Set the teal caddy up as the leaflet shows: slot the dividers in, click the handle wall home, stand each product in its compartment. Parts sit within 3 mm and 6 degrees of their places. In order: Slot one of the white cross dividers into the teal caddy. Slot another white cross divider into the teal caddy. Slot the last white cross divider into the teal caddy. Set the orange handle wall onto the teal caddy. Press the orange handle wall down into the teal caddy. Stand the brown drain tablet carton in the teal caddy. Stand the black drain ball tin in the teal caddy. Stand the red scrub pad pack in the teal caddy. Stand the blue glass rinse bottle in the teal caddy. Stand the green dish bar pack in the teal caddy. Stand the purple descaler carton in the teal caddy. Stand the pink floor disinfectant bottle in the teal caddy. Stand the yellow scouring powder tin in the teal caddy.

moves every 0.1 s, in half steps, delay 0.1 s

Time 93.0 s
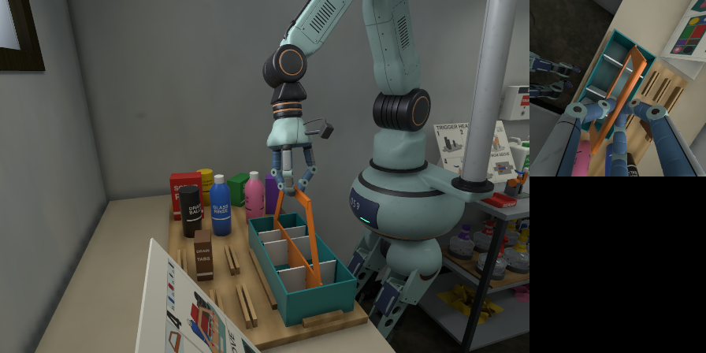C519 R516560398508596474404500471003t500489645i505507643m495507643e564444452

R500516500i473480473
R501506498t500528481
R501498498
R501490498
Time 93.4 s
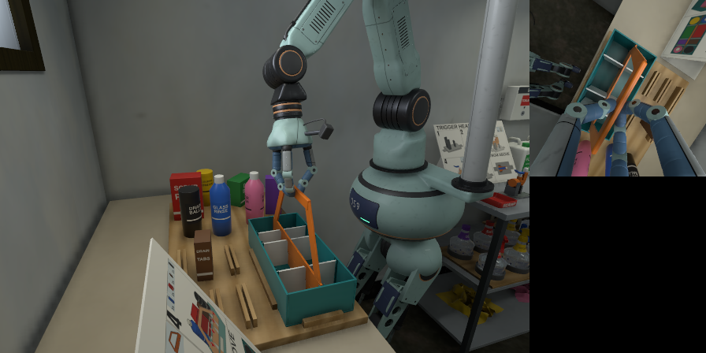C519 R516560398508596474404501471003t500490645i505507643m495507643e564444452

R501486498i473480473
R500484500
hold
hold
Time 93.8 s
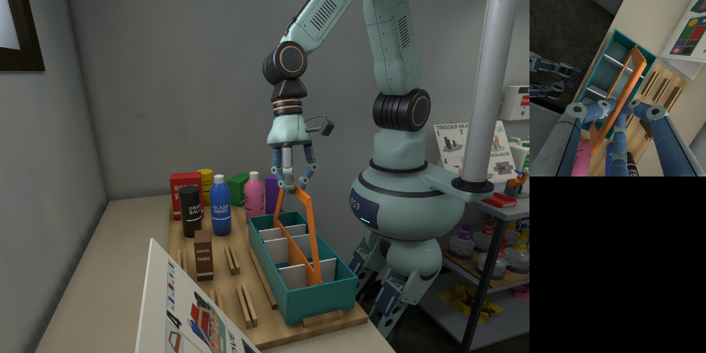C519 R516559397508596475404501471003t500489645i505507643m495507643e565444453

hold
hold
hold
R500500500
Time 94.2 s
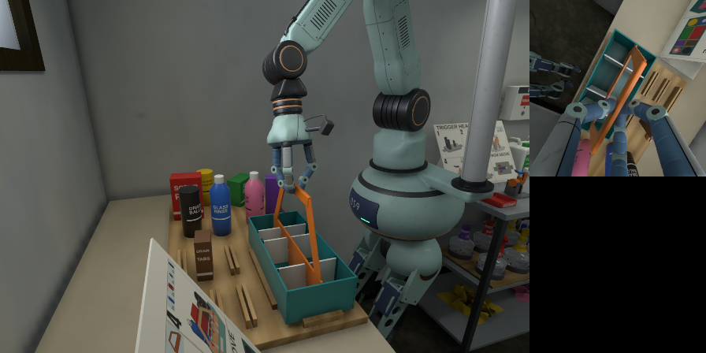C519 R516559397508596474404501471003t500489645i505507643m495507643e565444453

R500504500
R499506502
R501504502
hold
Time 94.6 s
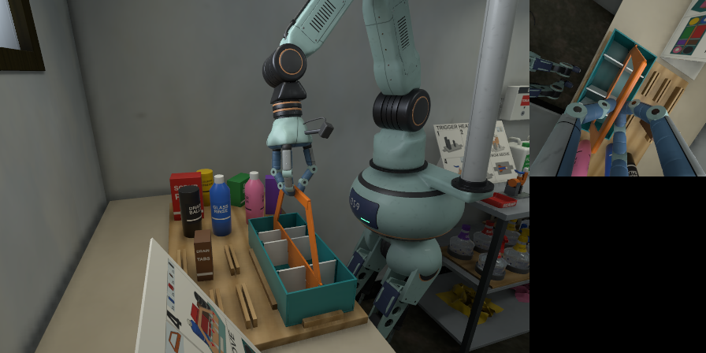C519 R516560397508596474404501471003t500489645i505507643m495507643e564444453

R500498500
R500498500
hold
Rt500522486i478484481m521484481
